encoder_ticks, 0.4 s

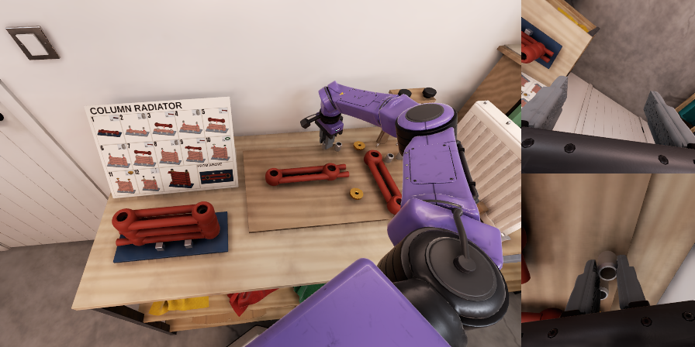R joints 89 61 62 54 77 78 -112, 531 -604 53, -1 -14 -99, 99 -12 1, 24. L joints 169 1 -19 86 33 -100 12, 470 372 460, 0 0 -100, 0 100 0, 94. Torso joints 834. Base. Head -33 52. Camera 114 -42 694, 52 -34 -79, -54 -84 0
3064,2744,2749,2662,2921,2934,770,24,3975,2065,1833,3029,2423,908,2182,94,834,0,0,2048,1673,2636

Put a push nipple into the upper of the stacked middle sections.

3189,2795,2718,2899,2812,3005,856,13,3973,2066,1833,3027,2423,908,2182,94,834,0,0,2048,1675,2636
